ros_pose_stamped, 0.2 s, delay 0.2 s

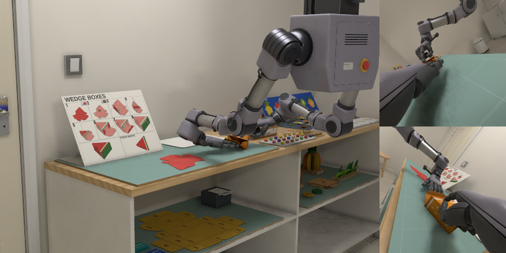R 536 -128 837, 16 36 -92, 37 84 40, 0, tips 33 78 95, 27 115 119, 5 40 64, -11 37 59, -27 36 54. L 531 74 778, -2 -36 -93, 3 93 -36, 27, tips 56 -104 74, 30 -143 97, 5 -148 107, -20 -142 100, -44 -122 85. Base. Camera -1155 1464 1297, 80 -58 -17, -59 -81 0
right_pose: {position: {x: 0.5362, y: -0.1278, z: 0.8370}, orientation: {x: 0.201, y: 0.959, z: 0.198, w: 0.042}}
right_gripper: {position: 0.0000}
right_thumb: {thumb_x: 0.0330, thumb_y: 0.0779, thumb_z: 0.0947}
right_index: {index_x: 0.0270, index_y: 0.1152, index_z: 0.1192}
right_middle: {middle_x: 0.0050, middle_y: 0.0405, middle_z: 0.0642}
right_ring: {ring_x: -0.0112, ring_y: 0.0370, ring_z: 0.0590}
right_little: {little_x: -0.0268, little_y: 0.0360, little_z: 0.0545}
left_pose: {position: {x: 0.5306, y: 0.0736, z: 0.7779}, orientation: {x: -0.018, y: -0.983, z: 0.182, w: 0.008}}
left_gripper: {position: 0.0269}
left_thumb: {thumb_x: 0.0558, thumb_y: -0.1037, thumb_z: 0.0744}
left_index: {index_x: 0.0303, index_y: -0.1428, index_z: 0.0969}
left_middle: {middle_x: 0.0050, middle_y: -0.1484, middle_z: 0.1072}
left_ring: {ring_x: -0.0198, ring_y: -0.1425, ring_z: 0.1000}
left_little: {little_x: -0.0442, little_y: -0.1218, little_z: 0.0853}
base: {forward: 0.0000, left: 0.0000, turn_left: 0.000}

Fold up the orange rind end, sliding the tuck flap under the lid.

right_pose: {position: {x: 0.5346, y: -0.1264, z: 0.8312}, orientation: {x: 0.200, y: 0.961, z: 0.185, w: 0.039}}
right_thumb: {thumb_x: 0.0330, thumb_y: 0.0776, thumb_z: 0.0949}
right_index: {index_x: 0.0260, index_y: 0.1027, index_z: 0.1243}
right_middle: {middle_x: 0.0050, middle_y: 0.0403, middle_z: 0.0648}
right_ring: {ring_x: -0.0110, ring_y: 0.0371, ring_z: 0.0589}
right_little: {little_x: -0.0267, little_y: 0.0358, little_z: 0.0546}
left_pose: {position: {x: 0.5238, y: 0.0997, z: 0.7712}, orientation: {x: -0.021, y: -0.982, z: 0.188, w: 0.005}}
left_gripper: {position: 0.0326}
left_thumb: {thumb_x: 0.0557, thumb_y: -0.1037, thumb_z: 0.0743}
left_index: {index_x: 0.0302, index_y: -0.1430, index_z: 0.0968}
left_middle: {middle_x: 0.0050, middle_y: -0.1592, middle_z: 0.0945}
left_ring: {ring_x: -0.0209, ring_y: -0.1493, ring_z: 0.0921}
left_little: {little_x: -0.0444, little_y: -0.1217, little_z: 0.0854}
base: {forward: 0.0000, left: -0.0001, turn_left: 0.000}
